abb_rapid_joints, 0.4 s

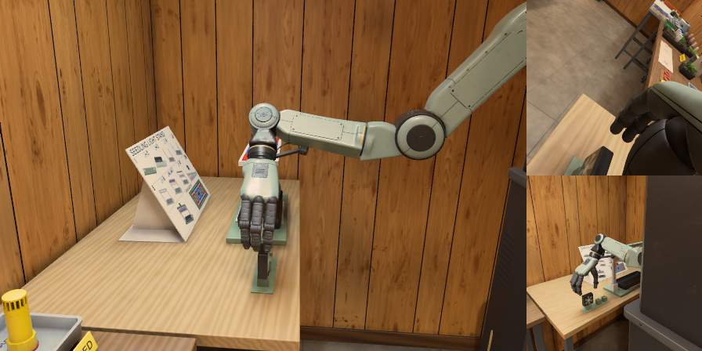R joints -86 33 66 37 -100 -90, -3 571 126, 0 1 -100, -100 -4 0, 79, tips 19 7 149, 27 105 150, 5 105 150, -16 106 145. Torso joints 769. Base. Camera -821 467 489, 95 13 -27, 14 -99 1
MoveAbsJ [-86.3,32.9,65.6,37.4,-100.1,-90.1], vmax, fine, tool0;
g_MoveTo 79.1;
Set_thumb [19.4,7.1,148.7];
Set_index [27.2,105.1,150.4];
Set_middle [4.9,105.5,149.9];
Set_ring [-15.9,105.8,145.5];
Set_torso [768.9];
Set_base [0.0,0.0,0.0];

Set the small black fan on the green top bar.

MoveAbsJ [-86.6,33.3,62.1,36.8,-97.8,-91.6], vmax, fine, tool0;
g_MoveTo 78.9;
Set_thumb [19.6,7.4,148.7];
Set_index [27.1,105.3,150.4];
Set_middle [4.9,105.7,149.9];
Set_ring [-15.9,106.0,145.4];
